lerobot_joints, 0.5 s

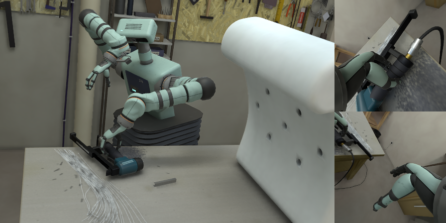R joints 157 34 -93 104 -110 93 -107, 459 90 184, 0 0 -100, 100 0 0, 81, tips 13 -10 103, 18 89 104, 3 90 105. L joints -47 123 61 97 118 -54 26, 574 377 32, -13 3 -99, -96 25 13, 30, tips 16 -17 104, 17 -61 105, 3 -60 105. Torso joints 86. Camera 1377 1440 730, -66 -66 -36, -73 66 13
{"right_j1.pos": 157.2, "right_j2.pos": 34.1, "right_j3.pos": -93.4, "right_j4.pos": 103.7, "right_j5.pos": -110.3, "right_j6.pos": 93.3, "right_j7.pos": -106.6, "right_grip.pos": 100, "right_thumb_x.pos": 12.6, "right_thumb_y.pos": -10.3, "right_thumb_z.pos": 103.3, "right_index_x.pos": 17.8, "right_index_y.pos": 89.0, "right_index_z.pos": 104.3, "right_middle_x.pos": 3.4, "right_middle_y.pos": 89.6, "right_middle_z.pos": 105.3, "left_j1.pos": -47.1, "left_j2.pos": 122.6, "left_j3.pos": 60.9, "left_j4.pos": 96.7, "left_j5.pos": 118.0, "left_j6.pos": -54.1, "left_j7.pos": 26.3, "left_grip.pos": 38, "left_thumb_x.pos": 15.5, "left_thumb_y.pos": -17.5, "left_thumb_z.pos": 104.2, "left_index_x.pos": 16.5, "left_index_y.pos": -61.1, "left_index_z.pos": 105.3, "left_middle_x.pos": 2.7, "left_middle_y.pos": -60.0, "left_middle_z.pos": 105.0, "t1.pos": 85.5}

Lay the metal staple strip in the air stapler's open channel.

{"right_j1.pos": 157.2, "right_j2.pos": 34.1, "right_j3.pos": -93.4, "right_j4.pos": 103.8, "right_j5.pos": -110.4, "right_j6.pos": 93.2, "right_j7.pos": -106.6, "right_grip.pos": 100, "right_thumb_x.pos": 12.6, "right_thumb_y.pos": -10.3, "right_thumb_z.pos": 103.3, "right_index_x.pos": 17.8, "right_index_y.pos": 89.0, "right_index_z.pos": 104.3, "right_middle_x.pos": 3.4, "right_middle_y.pos": 89.6, "right_middle_z.pos": 105.3, "left_j1.pos": -50.3, "left_j2.pos": 120.5, "left_j3.pos": 63.7, "left_j4.pos": 94.5, "left_j5.pos": 133.0, "left_j6.pos": -56.2, "left_j7.pos": -3.7, "left_grip.pos": 19, "left_thumb_x.pos": 13.5, "left_thumb_y.pos": -49.7, "left_thumb_z.pos": 92.2, "left_index_x.pos": 16.7, "left_index_y.pos": -38.0, "left_index_z.pos": 98.2, "left_middle_x.pos": 3.4, "left_middle_y.pos": -48.0, "left_middle_z.pos": 101.0, "t1.pos": 85.6}
